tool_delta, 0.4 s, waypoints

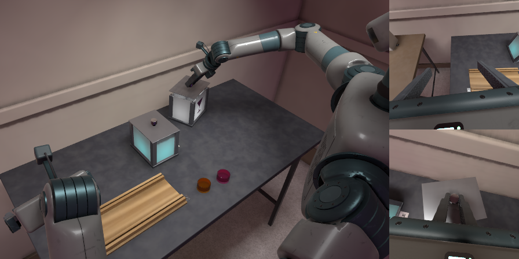R 38 723 1226, -42 82 40, 69 0 72, 25. L -289 563 417, -51 69 52, 68 -4 73, 128. Camera 908, 5 63 77, 100 -8 0

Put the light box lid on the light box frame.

R494500507500499501475 L500500500
